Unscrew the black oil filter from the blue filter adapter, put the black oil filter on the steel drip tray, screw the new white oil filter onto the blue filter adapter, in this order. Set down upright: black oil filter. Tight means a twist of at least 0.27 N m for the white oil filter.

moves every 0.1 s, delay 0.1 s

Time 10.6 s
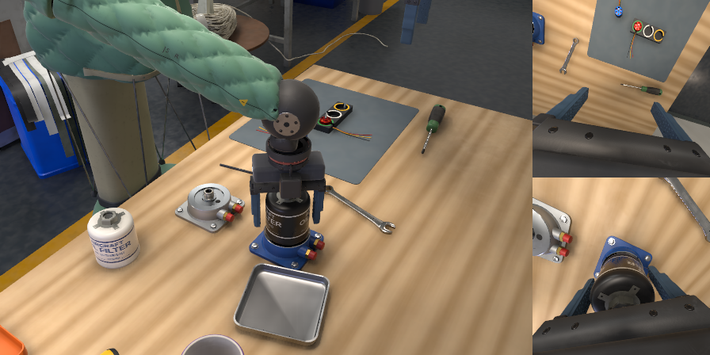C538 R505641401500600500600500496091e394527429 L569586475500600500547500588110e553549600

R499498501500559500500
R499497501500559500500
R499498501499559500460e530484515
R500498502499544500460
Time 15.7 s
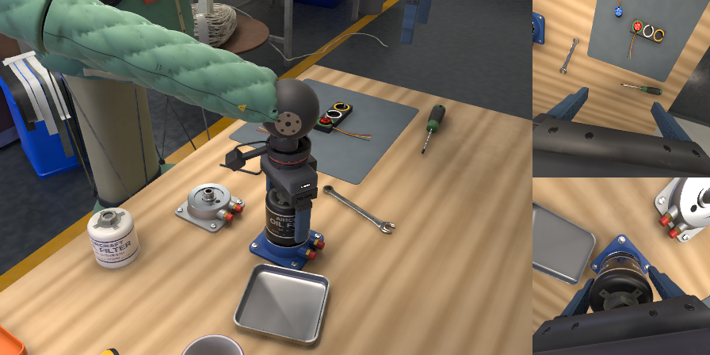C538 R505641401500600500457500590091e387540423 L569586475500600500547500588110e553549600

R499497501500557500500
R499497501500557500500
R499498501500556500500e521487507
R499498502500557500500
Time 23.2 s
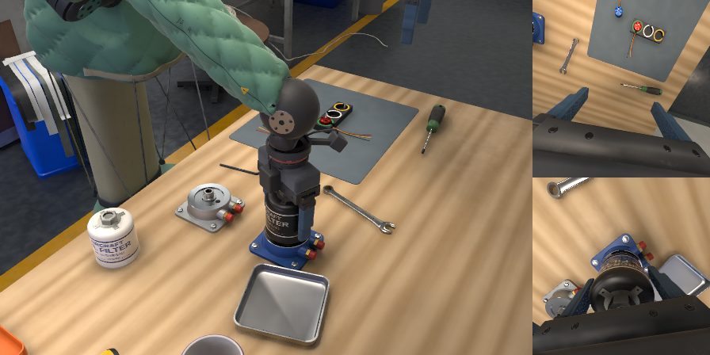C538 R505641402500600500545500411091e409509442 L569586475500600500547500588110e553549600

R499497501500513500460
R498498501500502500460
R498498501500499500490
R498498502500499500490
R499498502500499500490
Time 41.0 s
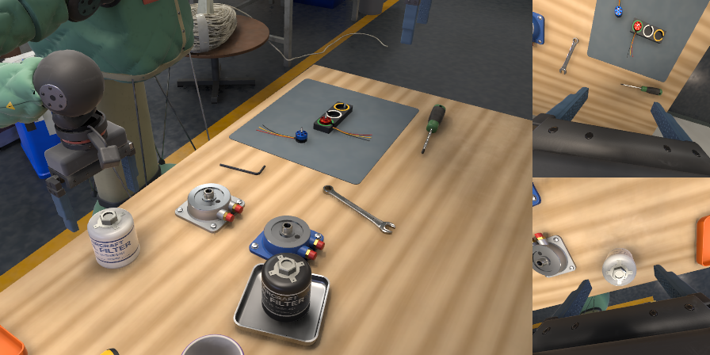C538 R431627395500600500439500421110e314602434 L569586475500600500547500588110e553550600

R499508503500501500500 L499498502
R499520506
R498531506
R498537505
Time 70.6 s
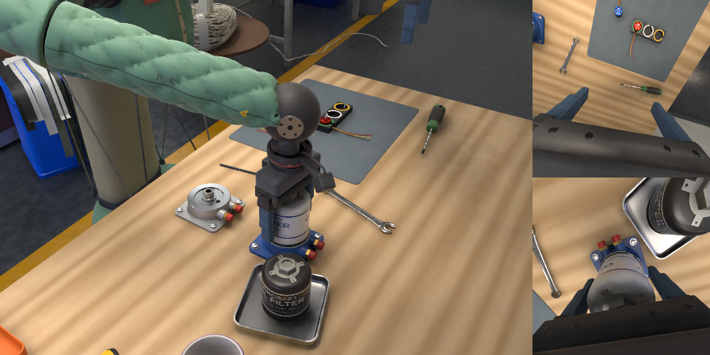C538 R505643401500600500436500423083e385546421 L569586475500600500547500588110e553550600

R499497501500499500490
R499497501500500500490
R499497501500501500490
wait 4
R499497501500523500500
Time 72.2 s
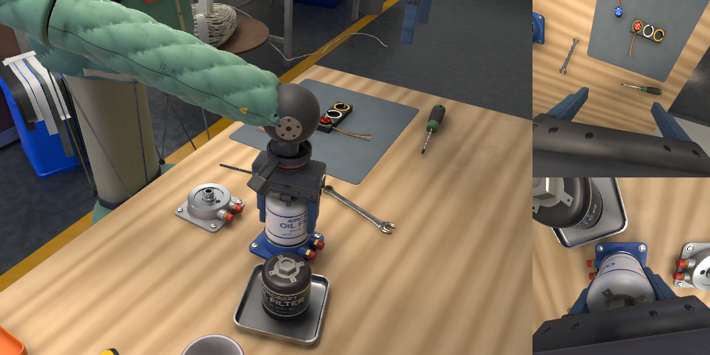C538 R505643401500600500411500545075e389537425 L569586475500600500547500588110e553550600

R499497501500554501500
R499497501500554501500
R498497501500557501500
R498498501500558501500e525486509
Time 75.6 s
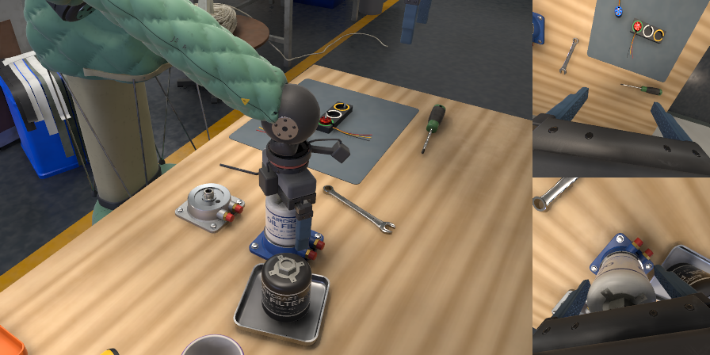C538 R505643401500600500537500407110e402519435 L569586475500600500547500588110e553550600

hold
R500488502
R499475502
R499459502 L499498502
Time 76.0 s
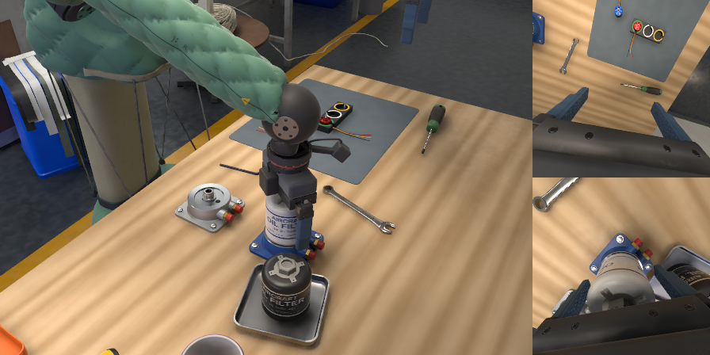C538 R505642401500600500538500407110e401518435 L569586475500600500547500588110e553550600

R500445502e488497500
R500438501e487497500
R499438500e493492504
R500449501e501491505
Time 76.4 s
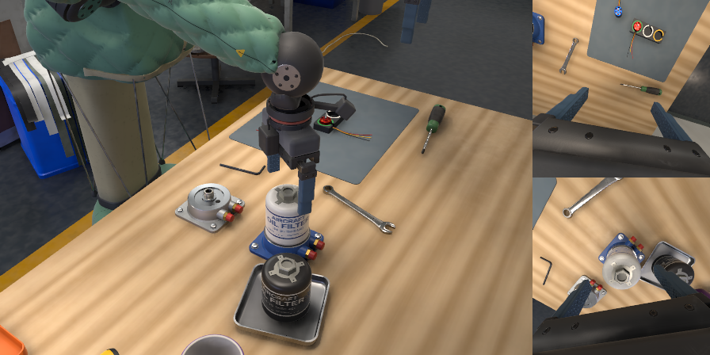C538 R505624402500600500538500407110e393513437 L569586475500600500547500588110e553550601

R501462502e505495504
R500480502
R499492501
hold
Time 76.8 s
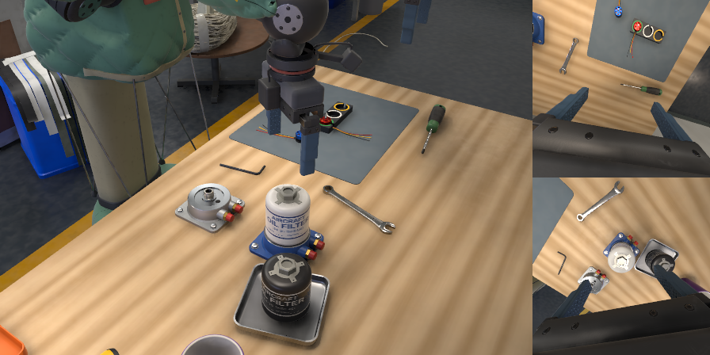C538 R505605402500600500538500407110e389508439 L569586475500600500547500588110e553550600

hold
hold
hold
hold
hold
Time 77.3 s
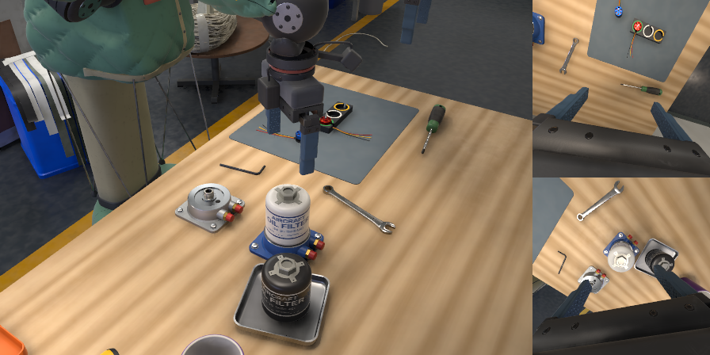C538 R505605401500600500538500407110e389508439 L569586475500600500547500588110e553550600

R499498502
hold
R500498502
R500498502
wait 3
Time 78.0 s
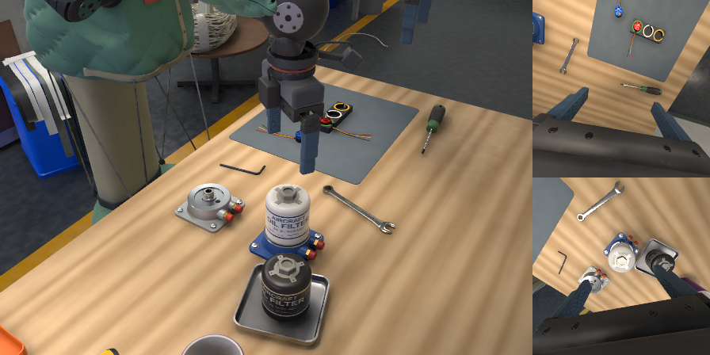C538 R505605402500600500538500407110e389508439 L569586475500600500547500588110e553550600

hold
hold
hold
hold
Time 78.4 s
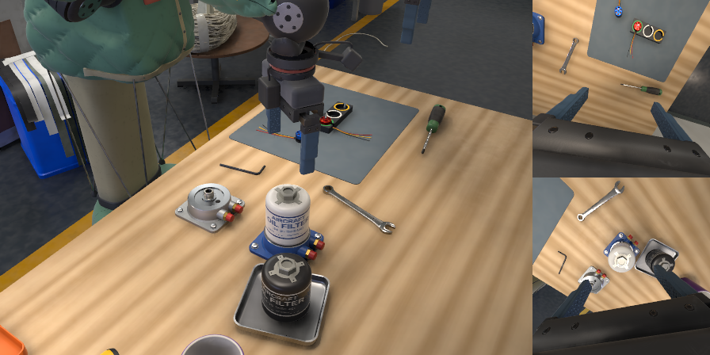C538 R505605402500600500538500407110e389508439 L569586475500600500547500588110e553550600

hold
hold
hold
hold
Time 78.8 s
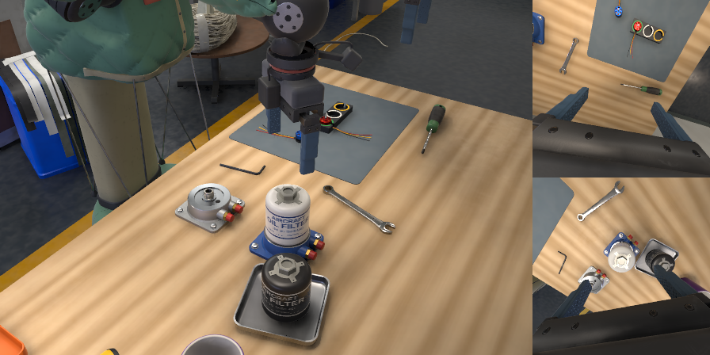C538 R505605402500600500538500407110e389508439 L569586475500600500547500588110e553550600

done
